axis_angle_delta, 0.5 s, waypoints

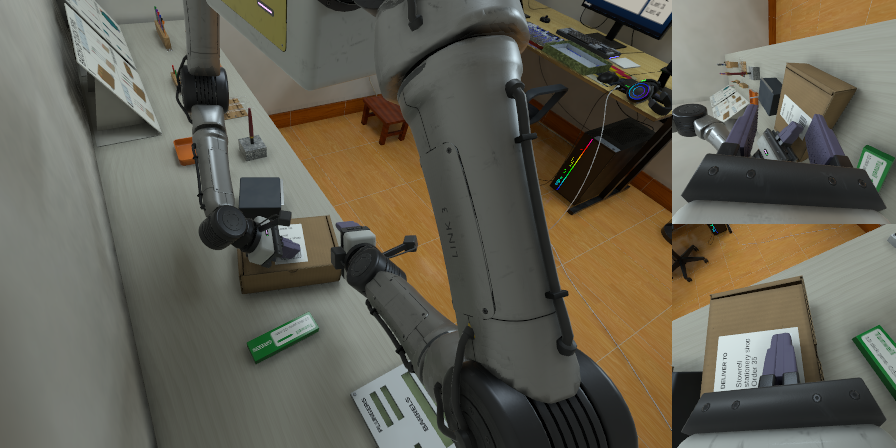R 40 58 860, -75 32 -59, 39 92 0, 0. L -27 159 959, -33 -78 -53, 20 49 -85, 60. Base. Camera 318 484 1539, -46 -48 -75, -80 58 12

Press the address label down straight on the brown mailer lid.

right position: -1.7 -4.0 1.3; rotation: -0.59 -0.69 -0.42 0.4
left position: 0.0 0.0 0.0; rotation: -0.69 -0.31 -0.65 0.6
base: 0.0 0.0 0.0
